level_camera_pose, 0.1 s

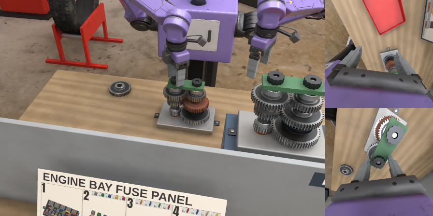R 39 668 919, 0 100 0, 43 0 -90, 52. L 314 616 907, 0 100 0, -60 0 -80, 94. Base. Camera 1662, -1 66 75, 100 1 0
R510667480500600500543500410052 L579654477500600500440500420094 B500500500

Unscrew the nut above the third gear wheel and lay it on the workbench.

R510668480500600500543500410052
